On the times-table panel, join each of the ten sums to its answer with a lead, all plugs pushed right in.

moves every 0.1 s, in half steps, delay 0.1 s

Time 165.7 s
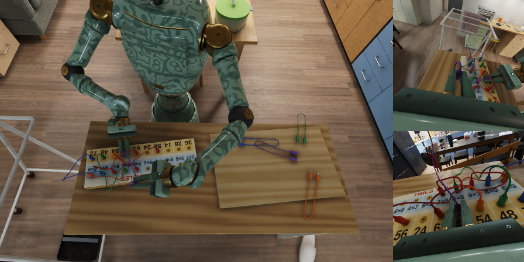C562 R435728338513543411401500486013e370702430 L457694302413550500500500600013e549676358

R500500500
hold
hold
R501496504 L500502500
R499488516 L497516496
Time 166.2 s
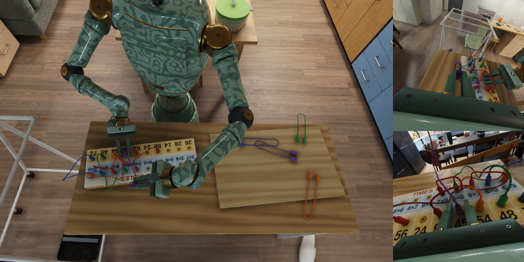C562 R435728338513545412401500486026e370702429 L457694302413550500500500600013e549676358

R495474531502500500500 L495534493
R492454546509500503500 L494556487
R492432558515500503500 L494576489500498502500
R493414562521500504500 L499586514
R493404564527500503500 L506584546
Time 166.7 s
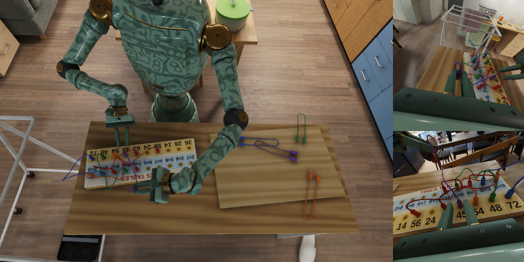C562 R434716350512552416401500486026e364697430 L455708300413549500499499600013e546683360

R495408560527500505500 L516560576
R495420552525500506500 L521534596
R497438537519500505500 L518520590
R498458525513500502500 L510516575
R498480513508500501500 L501516553500502500500
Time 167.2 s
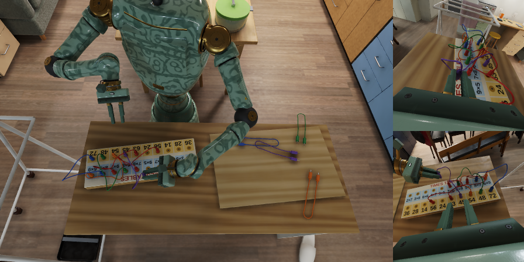C562 R433695363510569428401500485026e362683421 L459721321413549499498500600013e562691370

L498512535
L499506518
hold
hold
L500500500
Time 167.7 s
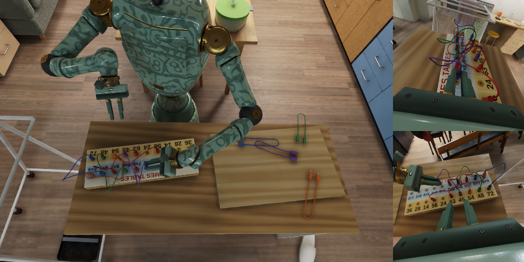C562 R432694364510571430401500485026e362682420 L459723327413549499499500600013e564692372

hold
L500502502500500502500
L501504504
L503508504
L502510502
L500510500502500500500
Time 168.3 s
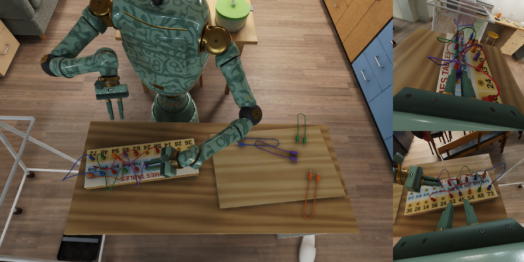C562 R432694364510571430401500485026e362682420 L460725328412548499499500600013e564693373

L498510500
L500510502
L500516502
L500514500
L500514500
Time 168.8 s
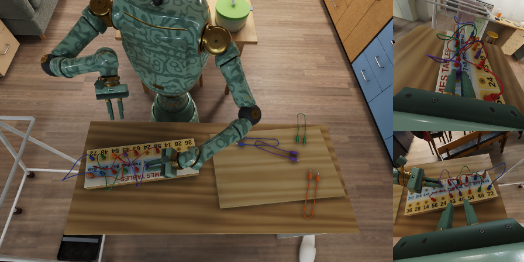C562 R432694364510571430401500485026e362682420 L459728328412548500499499600013e564694373

L500516500
L500518500500500498500
L500518500
L500520500
L500526500
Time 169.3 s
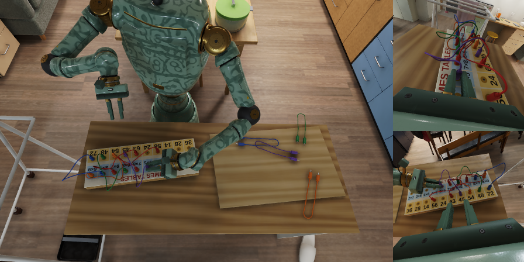C562 R432694365510571430401500485026e362682420 L459729328412547500499499600013e563695374

L500530500
L500532500
hold
hold
L500516500
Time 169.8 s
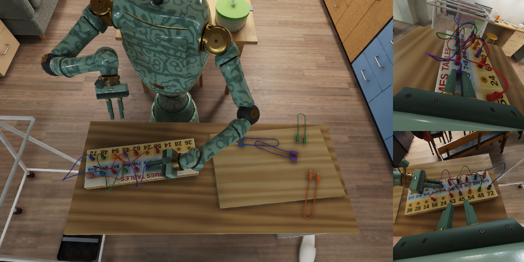C562 R433694365510571430401500485026e362682420 L459729328411545500499500600013e563696374

L500504500501500492512
L500502500
hold
hold
L502496502
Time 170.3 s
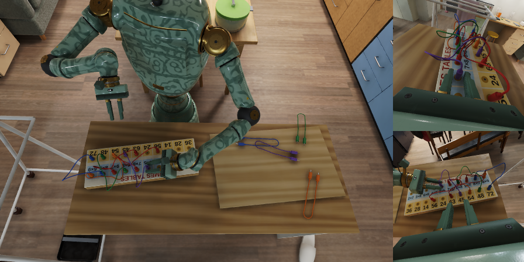C562 R432694364510571430401500485026e362682420 L459730328412548500499499600025e563695373

L510492500500500500500
L518484499500500502500
L524478500501500504500
L527472501501500504500
L529458503499500504500
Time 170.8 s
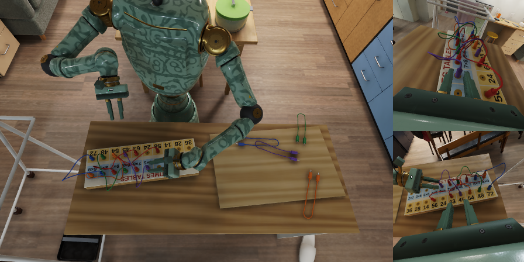C562 R432694364510571430401500485026e362682420 L464726327411546500499499600025e568693375

L531440503
L541420503500496500500
L550408505501488496500
L569410510502468487500
L584424517504450479500
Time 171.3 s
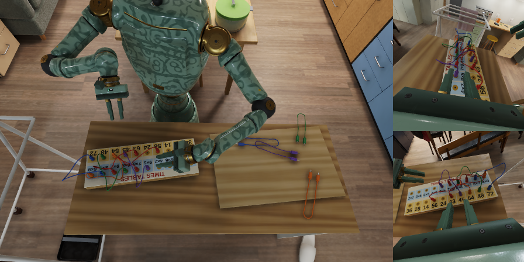C562 R432694364510571430401500485026e362682420 L473708328412547495494499600025e578683377

L589434522508440476500
L589448522512438476500
L587458519514436477500
L586462517517434481500
L586464517519434482500
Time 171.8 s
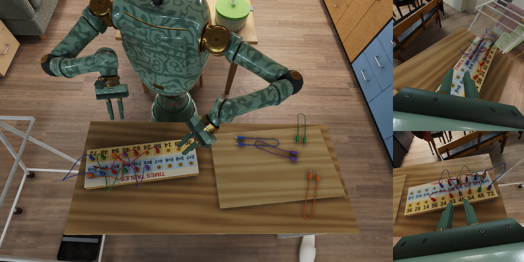C562 R432694364510571430401500485026e362682420 L500690333442568455438499578025e597657391

L585466519523436482500
L582470518526436485500
L584474517526434489500
L587476519529434491500
L585480519529434493500
